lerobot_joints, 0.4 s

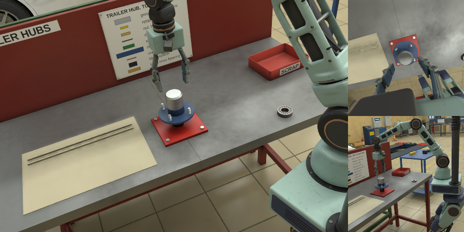R joints -11 28 0 86 0 66 25, 556 102 1046, 1 0 -100, -24 -97 0, 80. Torso joints 358. Base. Camera -215 567 1619, 68 -39 -62, -59 -80 -13
{"j1.pos": -10.9, "j2.pos": 27.8, "j3.pos": 0.2, "j4.pos": 85.9, "j5.pos": -0.2, "j6.pos": 65.6, "j7.pos": 25.1, "grip.pos": 58, "t1.pos": 358.0, "forward.pos": 0.0, "left.pos": 0.0, "turn_left.pos": 0.0}

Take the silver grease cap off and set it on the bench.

{"j1.pos": -11.0, "j2.pos": 31.1, "j3.pos": 0.0, "j4.pos": 88.7, "j5.pos": -0.1, "j6.pos": 59.5, "j7.pos": 25.7, "grip.pos": 58, "t1.pos": 358.0, "forward.pos": -0.3, "left.pos": 0.0, "turn_left.pos": 0.0}
